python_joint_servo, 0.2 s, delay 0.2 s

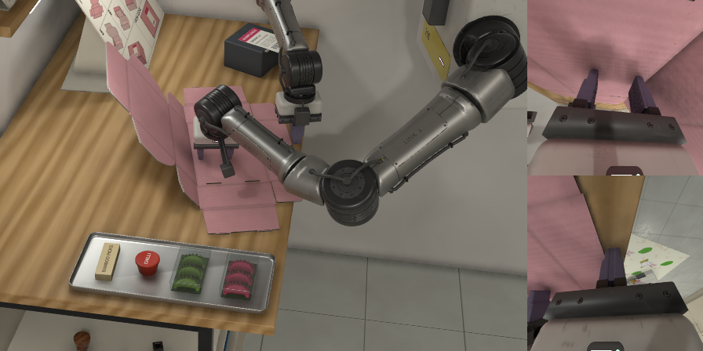R joints 88 13 -109 113 81 -72 7, 378 18 12, -1 0 -100, -100 -7 1, 0. L joints 57 28 -60 88 77 -80 -41, 565 83 22, 0 -44 -90, 100 0 0, 50. Torso joints 274. Base. Camera 665 1615 1123, -11 -79 -60, -99 10 5
right.servo_j([1.535, 0.228, -1.910, 1.964, 1.406, -1.265, 0.126])
right.gripper.move(0.000)
left.servo_j([0.992, 0.493, -1.055, 1.536, 1.346, -1.392, -0.708])
left.gripper.move(0.050)
torso.move(0.274)
base.move(0.000, 0.000, 0.000)

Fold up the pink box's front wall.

right.servo_j([1.543, 0.231, -1.901, 1.935, 1.418, -1.268, 0.094])
left.servo_j([0.982, 0.490, -1.058, 1.524, 1.342, -1.381, -0.718])
torso.move(0.273)
